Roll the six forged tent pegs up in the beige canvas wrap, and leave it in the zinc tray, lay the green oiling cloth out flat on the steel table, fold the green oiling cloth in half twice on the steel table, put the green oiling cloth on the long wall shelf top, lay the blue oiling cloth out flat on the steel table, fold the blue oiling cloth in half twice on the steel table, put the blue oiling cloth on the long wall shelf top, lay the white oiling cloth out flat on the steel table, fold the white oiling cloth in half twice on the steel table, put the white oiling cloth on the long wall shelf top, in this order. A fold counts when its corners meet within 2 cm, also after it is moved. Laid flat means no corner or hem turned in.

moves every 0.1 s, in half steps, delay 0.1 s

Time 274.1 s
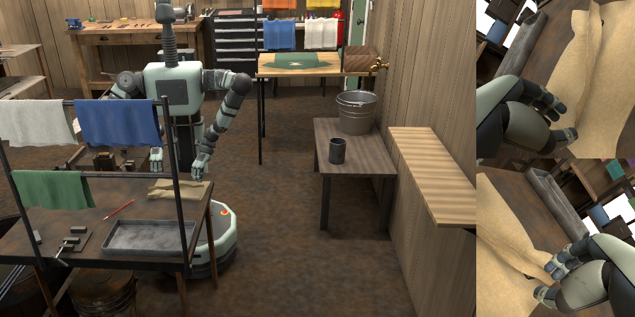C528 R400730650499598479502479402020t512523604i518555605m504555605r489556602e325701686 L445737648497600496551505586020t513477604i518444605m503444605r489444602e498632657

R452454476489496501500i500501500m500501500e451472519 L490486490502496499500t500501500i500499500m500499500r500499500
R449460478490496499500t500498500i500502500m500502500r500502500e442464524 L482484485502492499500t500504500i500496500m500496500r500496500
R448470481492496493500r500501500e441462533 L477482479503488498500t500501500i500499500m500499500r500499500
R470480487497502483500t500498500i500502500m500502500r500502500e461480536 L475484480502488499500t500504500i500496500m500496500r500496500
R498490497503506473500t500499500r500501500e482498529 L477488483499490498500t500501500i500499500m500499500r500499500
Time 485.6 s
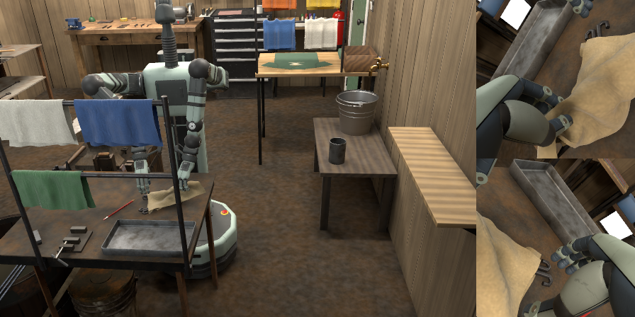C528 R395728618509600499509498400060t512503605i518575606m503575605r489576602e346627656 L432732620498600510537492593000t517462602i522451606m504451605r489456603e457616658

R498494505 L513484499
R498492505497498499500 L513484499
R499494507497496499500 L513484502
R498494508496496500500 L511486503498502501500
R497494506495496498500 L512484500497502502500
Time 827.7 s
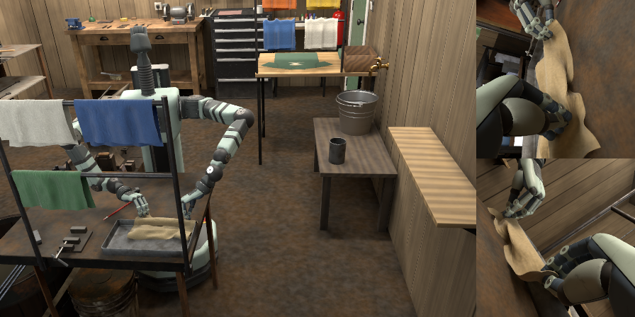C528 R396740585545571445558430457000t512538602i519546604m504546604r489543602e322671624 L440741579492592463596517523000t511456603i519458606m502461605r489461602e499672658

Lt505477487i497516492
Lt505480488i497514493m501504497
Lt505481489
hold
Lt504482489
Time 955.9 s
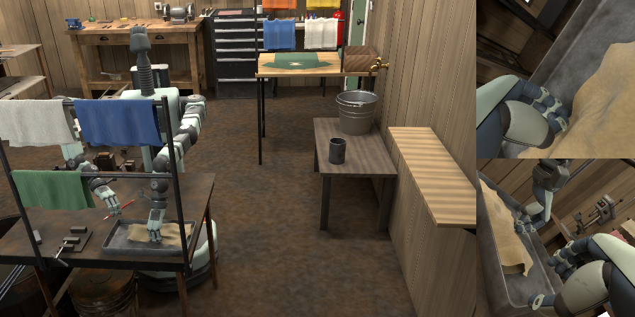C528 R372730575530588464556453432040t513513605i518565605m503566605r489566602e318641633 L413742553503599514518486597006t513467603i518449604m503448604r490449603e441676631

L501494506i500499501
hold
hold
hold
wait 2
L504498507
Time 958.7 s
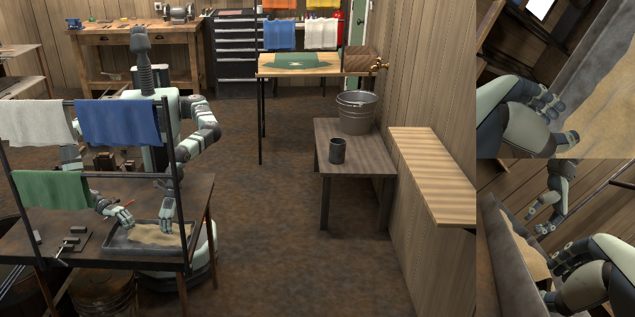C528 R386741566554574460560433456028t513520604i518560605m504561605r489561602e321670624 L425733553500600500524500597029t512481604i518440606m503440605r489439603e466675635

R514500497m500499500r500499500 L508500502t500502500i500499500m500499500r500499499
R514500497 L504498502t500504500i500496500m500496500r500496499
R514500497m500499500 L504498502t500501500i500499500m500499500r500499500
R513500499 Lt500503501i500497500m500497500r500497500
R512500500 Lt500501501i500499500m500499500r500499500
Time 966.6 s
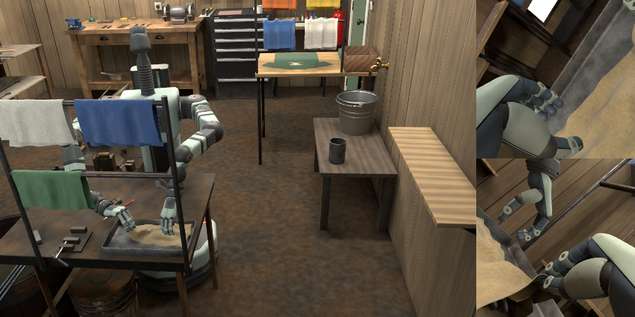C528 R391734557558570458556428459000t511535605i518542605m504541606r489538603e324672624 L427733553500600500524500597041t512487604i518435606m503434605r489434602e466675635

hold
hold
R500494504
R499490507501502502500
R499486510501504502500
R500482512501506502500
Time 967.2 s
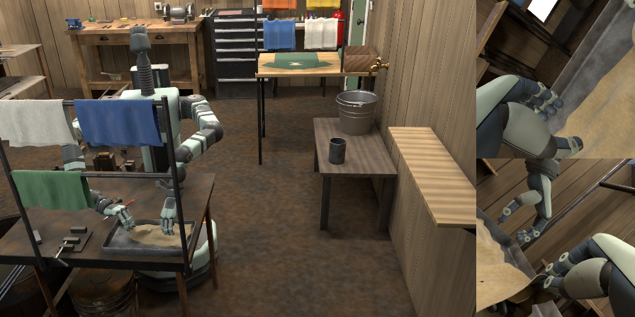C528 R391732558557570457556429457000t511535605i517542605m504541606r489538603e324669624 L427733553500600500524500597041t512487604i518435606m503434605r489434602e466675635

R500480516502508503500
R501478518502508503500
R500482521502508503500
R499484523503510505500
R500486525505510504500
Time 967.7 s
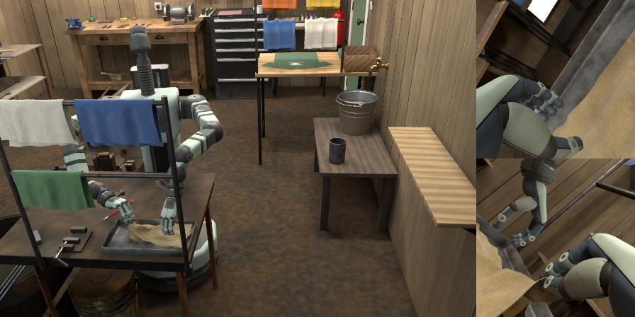C528 R391728561552572455555431452000t511535605i517542605m504541606r489538603e323661625 L427733553500600500524500597041t512487604i518435606m503434605r489434602e466675635

R500488525505510504500
R500490525505510504500
R501492522505508504500
R500494516
R500498509501502502500
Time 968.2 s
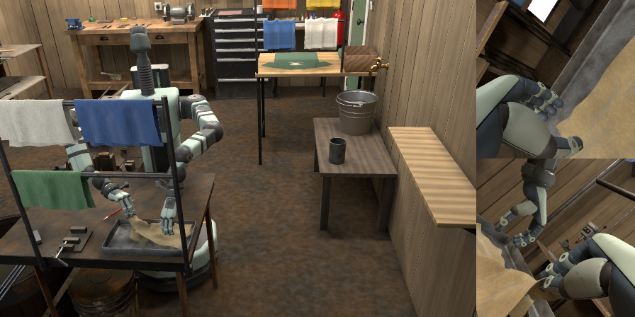C528 R391726568545576454553435445000t511535605i517542605m504541606r489538603e323652627 L427733553500600500524500597041t512487604i518435606m503434605r489434602e466675635

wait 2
R499498503
hold
R500498504
R501498506503500501500
R504494507504500500500
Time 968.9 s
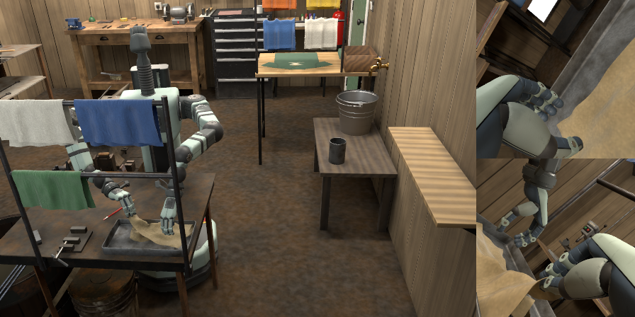C528 R391726568545577454553436444000t511535605i517542605m504541606r489538603e323652627 L427733553500600500524500597041t512487604i518435606m503434605r489434602e466675635

R507492512509502500500
R510492517512502498500
R512490521515502498500
R510492522515502498500
R509494525517502497500
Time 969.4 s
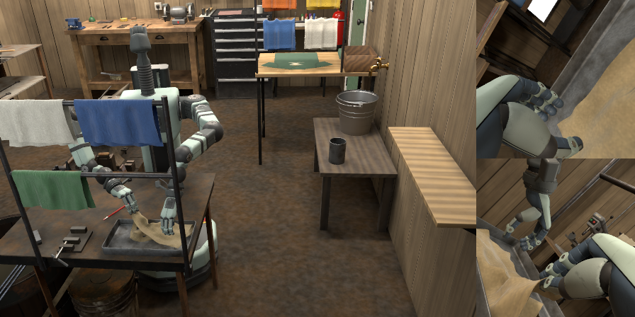C528 R393724572545581462551442436000t511535605i517542605m504541606r489538603e324646629 L427733553500600500524500597041t512487604i518435606m503434605r489434602e466675635

R508498526519502496500
R508498526518502495500
R508498526517502493500
R507498524515502494500
R505500520514500497500
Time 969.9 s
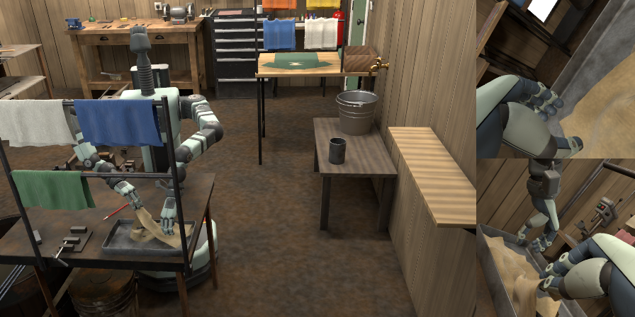C528 R396724579549584475547450427000t511535605i517542605m504541606r489538603e323643630 L427733553500600500524500597041t512487604i518435606m503434605r489434602e466675635

R503500514510500497500
R502500508
R500500504
hold
hold
L497498502502502499500
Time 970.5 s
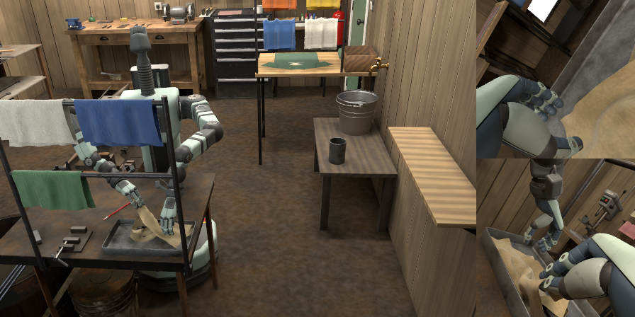C528 R396725581550584478546453425000t511535605i517542605m504541606r489538603e323643631 L427733553500600500524500597041t512487604i518435606m503434605r489434602e466675635

L493498499504506500500
L485498497506508499500
L480498497508510498500
L475498496511514496500
L475498496513518495500
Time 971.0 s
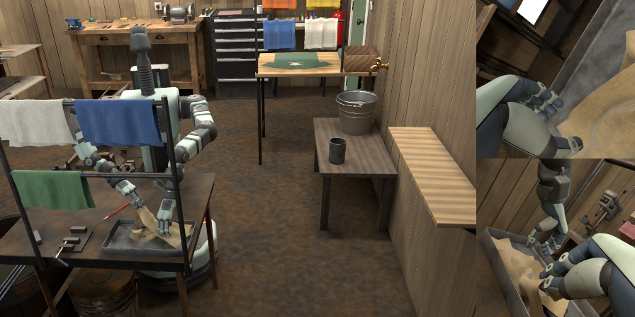C528 R396725581550584478546453425000t511535605i517542605m504541606r489538603e323643631 L423733552502600507532493594041t512487604i518435606m503434605r489434602e456673632

L479500500511516496500
L485500502508510498500e406498496
L490500503508508498500e413504501
L490494499505510497500
L491496500504510495500
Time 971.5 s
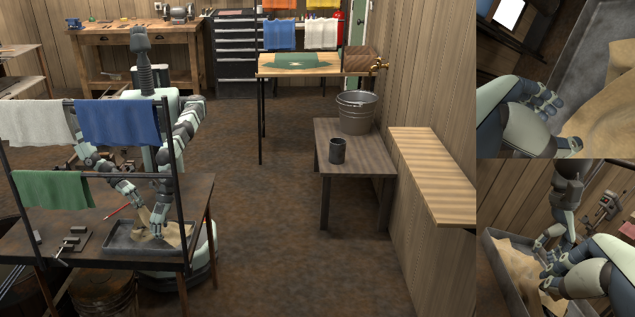C528 R396725581550584478546453425000t511535605i517542605m504541606r489538603e323643631 L419734551506599515542484589041t512487604i518435606m503434605r489434602e437672631

L493512508509512495500
L494524510510512494500
L496526509510510494500t500499500
L498518508509508495500
L502508512509506495500i500501500m500501500r500502500
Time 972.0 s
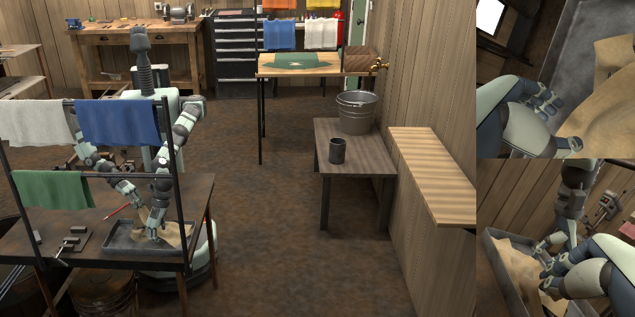C528 R396725581550584478546453425000t511535605i517542605m504541606r489538603e323643631 L416738551513597522550475583040t512487604i518435606m503434605r489434602e431677632

L504504519509504495500t501493499i500504499m500503499
L507500521509500495500t500499500i500502500m500502500r500501500e506490499
L510498522507500496500t500497500i500502500r500502500e510476497
L512498521507500496500t501491498i500506499m500503499r500504500e510480497
L509498520507500496500t500498500i500503500m500503500r500503500
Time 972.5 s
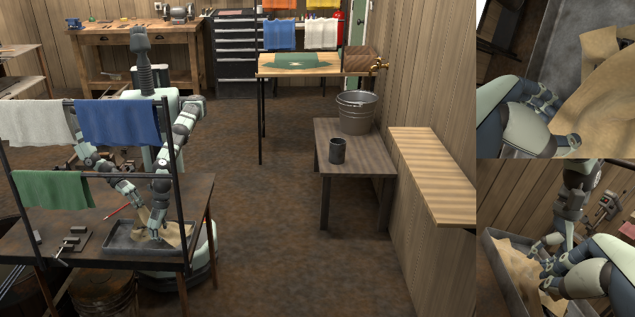C528 R396725581550584478546453425000t511535605i517542605m504541606r489538603e323643631 L418739554518594529550466579034t513483604i518438605m503436605r489436602e432676632

L508496514507500496500t500498500i500504500m500505500r500505500
L505496509507500496500t499500501
L501498511507500496500t500495500i500503500m500501500r500505500
L501496511t500501500i500500501m500501500r500501500e507526501
L501494511502500499500t500499500i500502500m500504500r500503500e511508496
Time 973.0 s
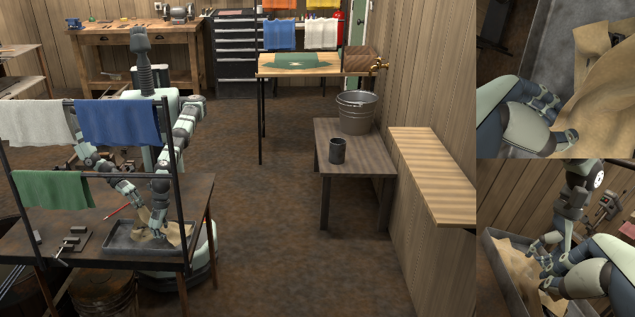C528 R396725581550584478546453425000t511535605i517542605m504541606r489538603e323643631 L419738556522591535549459577023t513477604i518443605m503441605r489443602e432681632

L502498512502500499500t500497500m500501500r500504500e509488495
L503496510t501488497i500507498m500503499e504480495
L500496509500500500500t500500501i500501500m500502500r501500500
Lt500498500i500502500r500501500
Lt501491497i500506498m500504499r500504500
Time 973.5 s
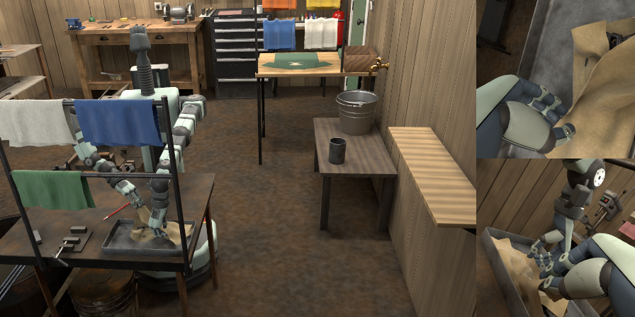C528 R396725581550584478546453425000t511535605i517542605m504541606r489538603e323643631 L419738557522591536549458577015t513473604i518447605m503445605r490446602e433679632

Lt500502500i500499500m500500501r500499500
L502498508t499505501m500499500
Re495506498
Li500498501m500499500
hold
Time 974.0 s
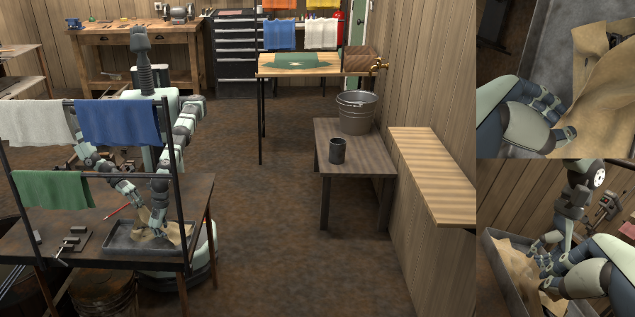C528 R396725581550584478546453425000t511535605i517542605m504541606r489538603e322643631 L419738557522591536549458577017t513475604i518446605m503445605r490445602e433678632

Lm500501500
L501498506i500501500m500501500
L501500506498500501500t500499500i500502500m500501500r500502500e502500499
L502502503497498502500t500497500r500504500
L502500503495498503500t501490497i500506498m500502499r500506500
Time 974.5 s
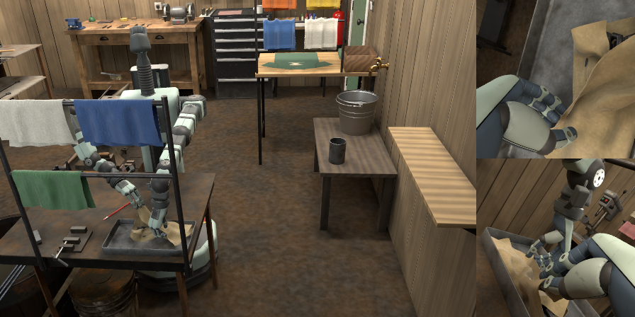C528 R396725581550584478546453425000t511535605i517542605m504541606r489538603e322643631 L419739556522591535548459577016t513475604i518447606m503446605r490447602e434677632

L501500506493498504500t500499500i500503500m500503500r500502500
L501500506491498505500t500498501i500503500m500504500r500502500
L501500506491498505500i500502501m500504501r500502500
L500500504491498505500t500498500i500504500m500504500r500504500
L500500504491498505500t500496500i500505500m500505500r500505500
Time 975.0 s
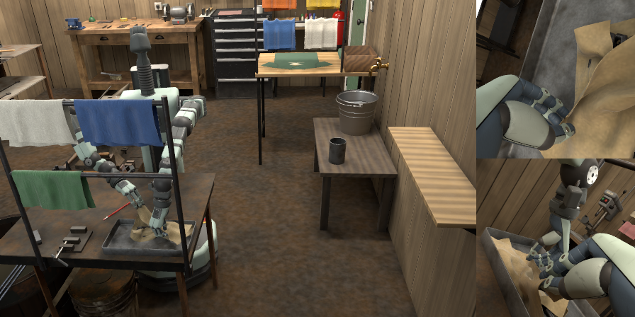C528 R396725581550584478546453425000t511535605i517542605m504541606r489538603e322643631 L419739556518594530549466580007t513470604i518451605m503451605r490451602e436667632

L502500503493498504500t500496500i500506500m500505500r500505500
L502500503t500496500i500505500m500505500r500505500
L501500502497498502500t500496500i500506498m500505500r500505500
Lt500495500i500506498m500506500r500505500
L500498504500500500500t500494500
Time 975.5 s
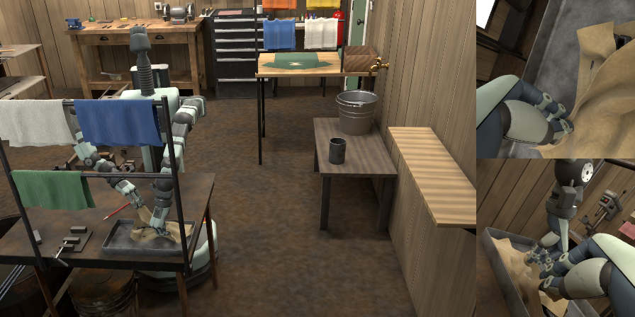C528 R396725581550584478546453425000t511535605i517542605m504541606r489538603e322643631 L419740556514596525548471583000t513467605i518458605m503458606r490459603e437663632

L500498504t500493499i499502499m500502499
Lt502483494i498508497m501506497
Lt503473488i498514494m501509495
Lt504469483i498518491m501511494
Lt504470484i499518491
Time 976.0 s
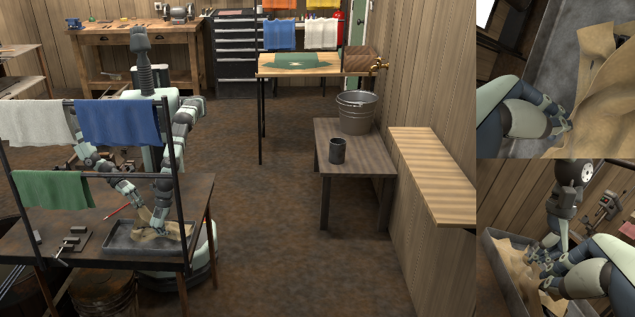C528 R396725581550584478546453425000t511535605i517542605m504541606r489538603e322643631 L419740556515596526548470583000t512464605i516458605m503461606r490462602e437663632

hold
hold
hold
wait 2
L503496505498500501500
L504492507497500502500
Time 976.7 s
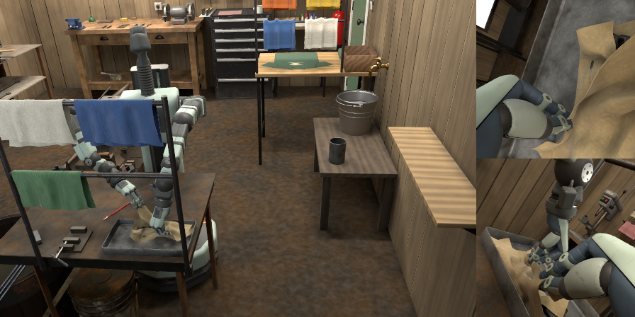C528 R396725581550584478546453425000t511535605i517542605m504541606r489538603e322643631 L419740556515596526548470583000t513464605i518458605m505462605r490462602e437663632

L507488508493498504500
L507484512490498506500
L509482516488498507500
L511482515488498507500
L510482513488498507500
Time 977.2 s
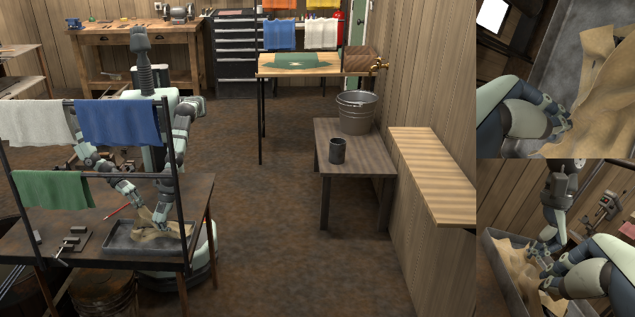C528 R396725581550584478546453425000t511535605i517542605m504541606r489538603e322643631 L421737558510598518548479585000t513464605i518458605m505462605r490462602e440654634

L510484513490496506500
L506488510493498504500
L502492508495500503500
hold
L502498503
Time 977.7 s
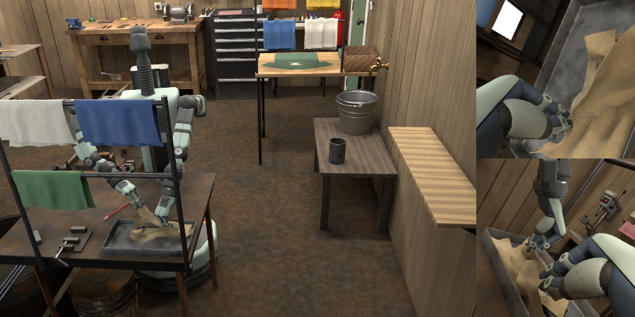C528 R396725581550584478546453425000t511535605i517542605m504541606r489538603e322643631 L422734560506599511547488587000t513464605i518458605m505462605r490462602e444646637

hold
hold
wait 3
L501494506498498501500
R499498503 L505488509498496501500
R498498505503502501500 L508476514497496502500
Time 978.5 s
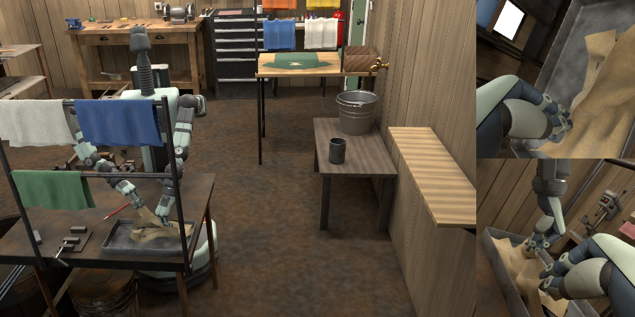C528 R396725581550584478546453425000t511535605i517542605m504541606r489538603e322643631 L422733561505599510546488588000t513464605i518458605m505462605r490462602e444644637

R497500506 L511470519495494503500
R498500508500504500500 L515466526491492505500
R496502509500504500500 L518468531490490503500
R496504509501504502500 L518476536490490503500
R494504510501504502500 L518486536491490505500
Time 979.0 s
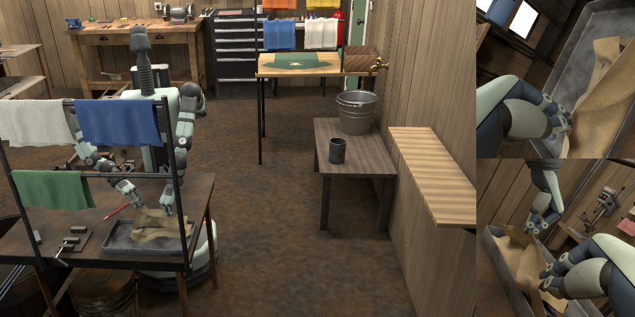C528 R395725582549584478544454423000t511535605i517542605m504541606r489538603e322643631 L426725567502600503540496592000t513464605i518458606m505462605r490462602e448633644

R495506512501504502500 L518494540493492504500
R493508513500504504500 L517498543495492503500
R494508515500506504500 L515498547494494501500
R495508516500506504500 L515498547494494501500e522480519
R494510515498504505500 L514500545495494503500e523486517
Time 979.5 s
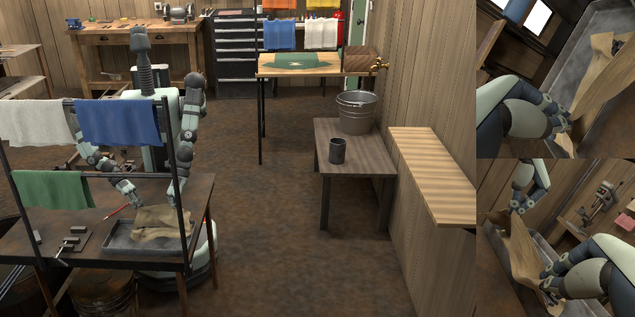C528 R394728585546586476542456421000t511535605i517542605m504541606r489539603e322642631 L430725577499600498534503594000t513463605i518458606m505462605r490462602e451627648

R494512515498504505500 L512504541495494503500
R493514513498504505500 L512510537496494500500
R493516511497504506500 L512516533496496500500
R493516511 L511518528
R492514509498504505500 L509520525498498501500
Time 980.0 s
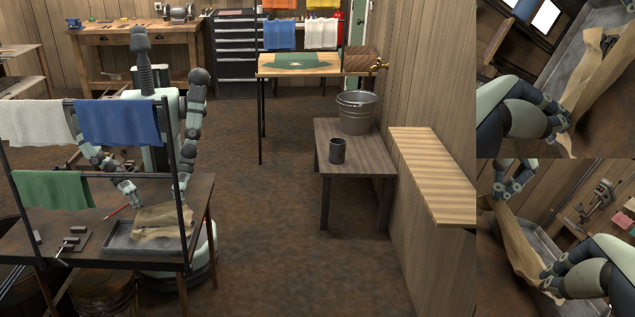C528 R393731588541587473542456421000t511535605i517542605m504541606r489539603e324643630 L432727586497600493529508595000t514462604i518456606m505463605r490462602e455624652

R492510507 L507514517
R493508504498502504500 L508508509499498498500
L507504505499498498500
R494502501 L505502502
hold
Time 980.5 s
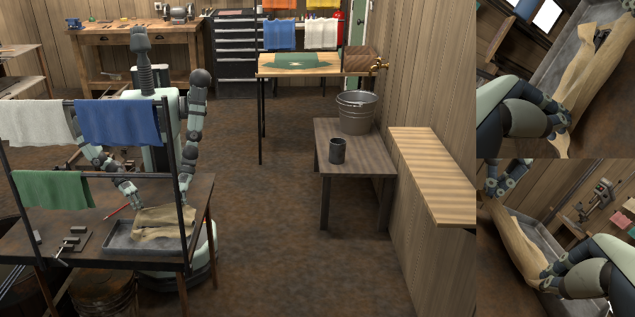C528 R392733589539588472542456421000t511535605i517542605m504541606r489539603e325644630 L433730589497600492528509596000t515460604i518454607m505464604r490462602e456625652

hold
hold
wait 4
Rt505529485i499484492
R497500502t504520491i499490495m500495496r500502500 L503500501
Rt502508497i500497498m499499498r500504499 L501500502
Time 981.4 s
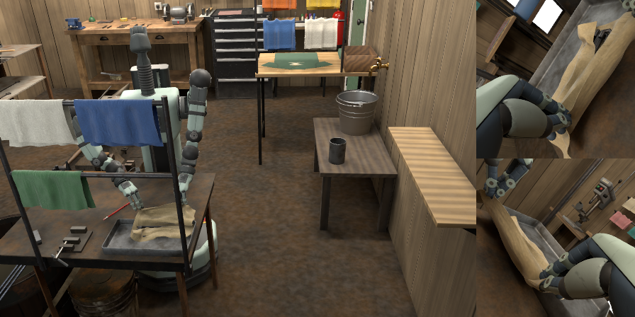C528 R393733589539588472542456421000t511535605i517542605m504541606r489539603e325644630 L433730589497600492528509596000t515460604i518454607m505464604r490462602e456625651

R498500501t502497500i500504500m499505500r500510501 L499500503
Rt502499500i500501500m499501499r500504500 L499500503t502474486
Rt502495500i500504500m500503499r501506499 L498500501
Rt502497500i500502500m500501499r501502499 L498502501
Rt502494500i500506500m500504499r501506499 L499502503
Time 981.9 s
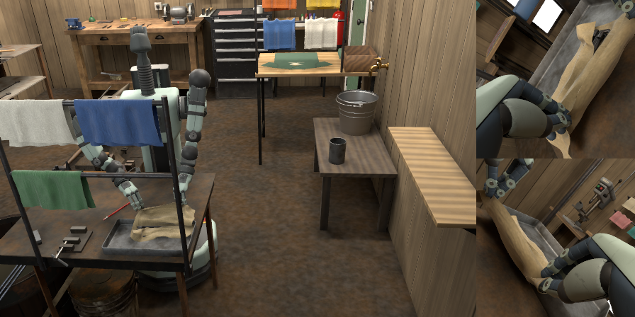C528 R393733589538588472542456420001t512533605i518546605m503547605r490547602e326644630 L432731590497600492528508596000t515460604i518454606m505464604r490462602e456625651

Rt501497500i500502500m500502499r500503500 L499502503
Rt501494499i500504500m500505499r500506499 L500504504
R498498504498500501500t500498500i500502500m500503500r500504500 L500506504
R491496508497500502500t500496500i500505500m500506500r500507500 L501508506498500501500
R482496513495500503500i500503500 L503510510
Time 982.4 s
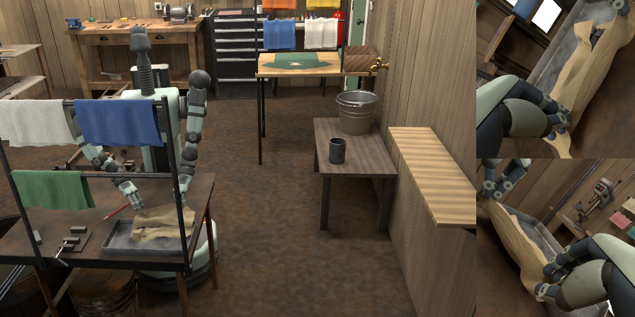C528 R392733589538588471542456421013t513527604i518551605m503553605r490554601e325644630 L432732590497600492528508596000t515460604i518454606m505464604r490462602e456626651

R475494517493500504500t499497500i500503500m500504500r500504500 L503514514
R469492515493500504500i500502500 L505516513497500499500
R468490509494498506500r500499500 L507516512
R471488502493498508500t500499500m500498500r500498500 L504516511498500501500
R472484495492496509500r500497500 L504514511
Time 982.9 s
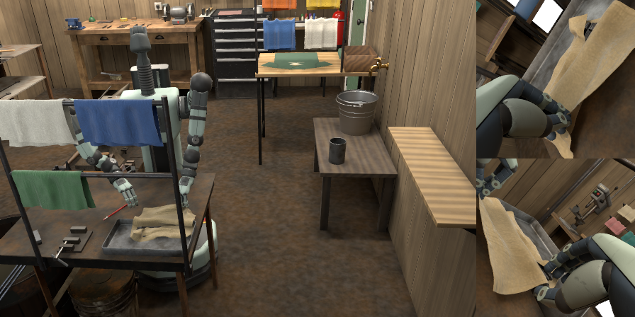C528 R384731592533588466545453424020t512524604i518555605m503558605r490558602e320642632 L433737593497599490527510596000t515460604i518454606m505464604r490462602e458629649

R473480492493496508500 L506512510498500501500
R473478490493496508500 L505512509
R479478487495498507500 L504508507498500501500
R484484488497498506500 L503506505
R492490493 L503504505
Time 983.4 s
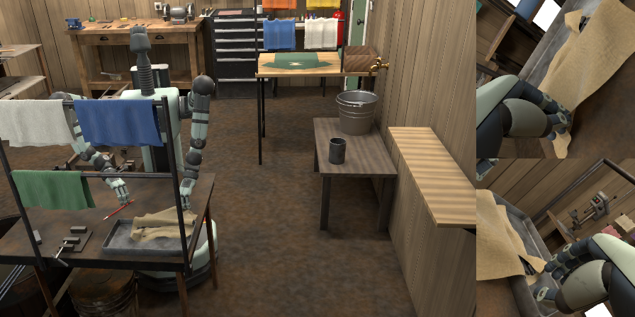C528 R378726589528588462551453428020t512523604i518555605m504556605r490556602e318637635 L435739595496599489527512596000t515460604i518454606m505464604r490462602e459631648

hold
hold
hold
R502498499501502502500t500499500i500501500r500501501
R506498490t500498500i500502500m500502500r500502501
R511498480504504502500t500498500i500502500r500502500
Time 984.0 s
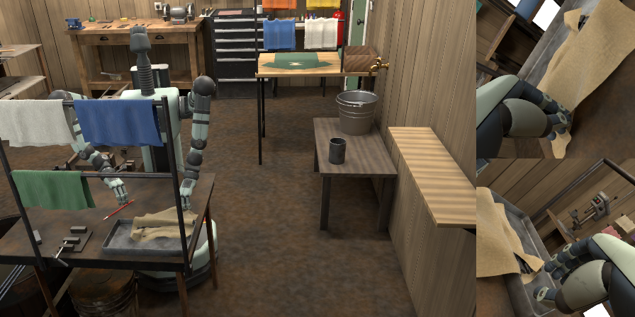C528 R377726588527589462551454428020t512523604i518555605m504556605r490556602e318635636 L435740595496599489527512596000t515460604i518454606m505464604r490462602e460631647

R515500469509508504500t500498500i500502500
R520498459511510507500t500497500i500503500m500503500r500503500
R523498455512512509500i500502500m500502500r500502500 L501498502
R524498454512514509500t500496500i500504500m500504500r500504500
R523498455513514507500t500498500i500502500m500501500r500502500
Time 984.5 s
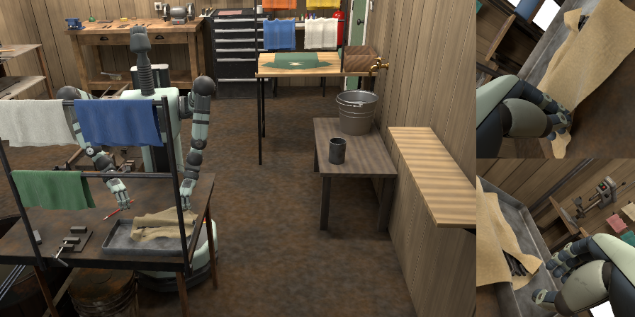C528 R382726577519593469547463420028t512519604i518559605m503560605r490560602e331632636 L435740595496599489527512596000t515460604i518454606m505464604r490462602e460631648

R522498458513514507500t500495500i500504500m500504500r500504500
R520500459514514508500t500498500i500501500m500501500r500501500
R523502459514514508500t501496500i500504500m500504500r500504500
R523504459517514509500t501499500i500501500m500501500r500501500
R523510459518516508500t500496500i500504500m500504500r500504500
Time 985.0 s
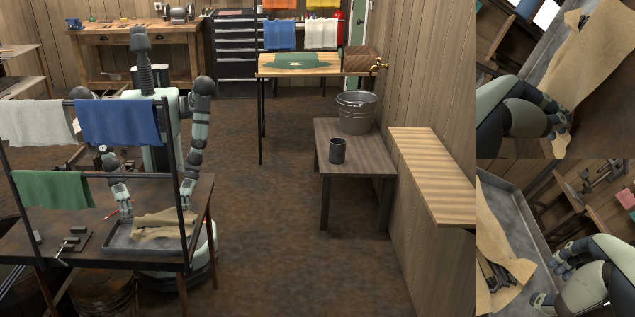C528 R388727566509597480538478410037t513515604i518564605m503564605r490565602e343635634 L435740595496599489527512596000t515460604i518454606m505464604r490462602e460631648

R521518460521516509500t500498500i500501500m500501500r500501500
R520524466523516508500t500496500i500504500m500504500r500504500
R516524475520516507500t500499500i500501500m500501500r500501500
R509524488515512506500t500498500i500502500m500502500r500502500
R505522497506506503500
